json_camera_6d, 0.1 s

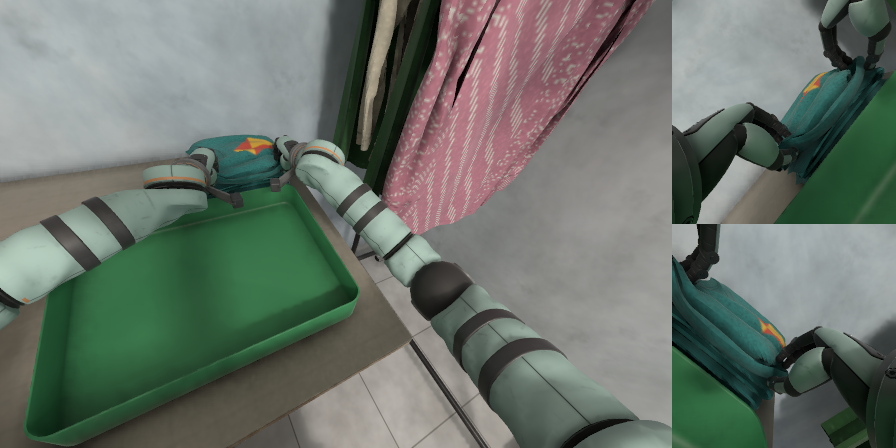R -133 -146 644, -35 25 90, -33 -93 13, 23, tips 13 22 105, 18 57 105, 4 57 105. L -265 -102 577, -21 23 95, 10 97 -21, 11, tips 13 -29 103, 17 -53 105, 3 -52 104. Base. Head -21 24. Camera 1160, 13 -70 -70
{"right": {"position": [-0.133, -0.146, 0.644], "rotation": [-0.874, 0.252, -0.415, -0.333, -0.934, 0.134], "gripper": 0.023, "thumb": [0.013, 0.022, 0.105], "index": [0.018, 0.057, 0.105], "middle": [0.004, 0.057, 0.105]}, "left": {"position": [-0.265, -0.102, 0.577], "rotation": [0.973, -0.048, 0.228, 0.097, 0.973, -0.209], "gripper": 0.011, "thumb": [0.013, -0.029, 0.103], "index": [0.017, -0.053, 0.105], "middle": [0.003, -0.052, 0.104]}, "base": [0.000, 0.000, 0.000], "head": [-0.359, 0.422]}

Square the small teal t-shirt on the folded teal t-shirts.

{"right": {"position": [-0.131, -0.144, 0.640], "rotation": [-0.874, 0.251, -0.416, -0.346, -0.923, 0.170], "gripper": 0.023, "thumb": [0.013, 0.022, 0.105], "index": [0.018, 0.058, 0.105], "middle": [0.004, 0.057, 0.105]}, "left": {"position": [-0.263, -0.101, 0.573], "rotation": [0.973, -0.048, 0.228, 0.106, 0.962, -0.252], "gripper": 0.013, "thumb": [0.013, -0.027, 0.104], "index": [0.017, -0.053, 0.105], "middle": [0.003, -0.052, 0.105]}, "base": [0.000, 0.000, 0.000], "head": [-0.359, 0.422]}
